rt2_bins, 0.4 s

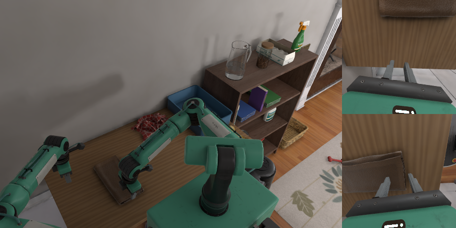R 477 36 46, 13 0 -99, -99 0 -13, 52. L 659 234 120, 0 0 -100, -98 18 0, 28. Base. Camera -177 371 1158, 57 -49 -66, -62 -78 4

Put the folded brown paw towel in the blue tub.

0 128 127 128 128 128 128 134 129 127 128 128 128 128 189 128 128 128
